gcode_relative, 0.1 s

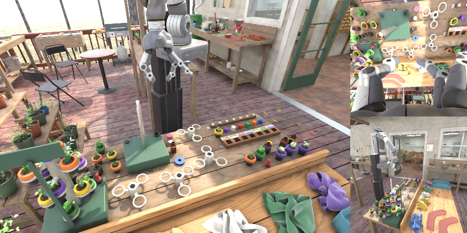R 369 -354 1245, 8 -4 -100, 44 90 0, 43, tips 0 -35 175, 30 120 161, 0 31 177, -30 120 161. Base. Camera 965 -742 1520, -66 51 -55, 62 78 -2

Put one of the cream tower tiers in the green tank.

G91 G1 X7.8 Y6.8 Z-13.3 A-0.8 B-0.4 C-5.6 S50.8
M100 (index) 0.0 3.6 -2.3
M100 (ring) 0.0 3.6 -2.3
